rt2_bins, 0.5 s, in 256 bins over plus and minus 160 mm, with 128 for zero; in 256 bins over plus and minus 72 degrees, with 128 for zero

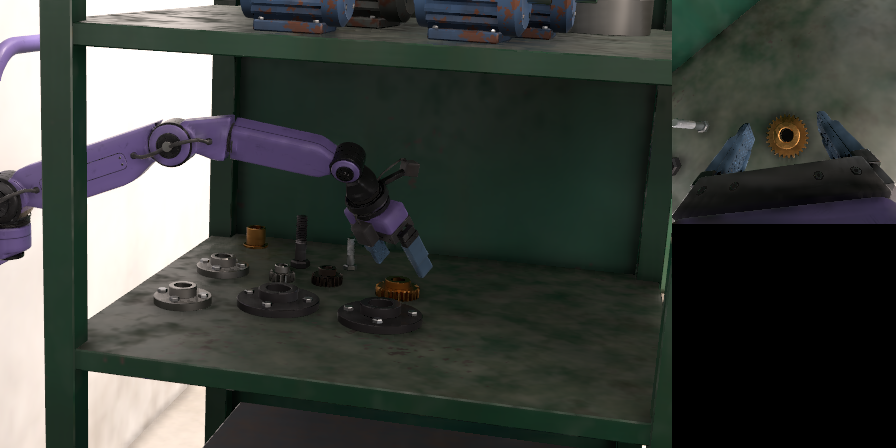R 745 159 1041, 34 50 -80, 82 -57 0, 88. Camera 1018 -1588 1514, -21 95 -23, 97 23 5

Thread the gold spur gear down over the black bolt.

0 127 128 112 128 128 128 16
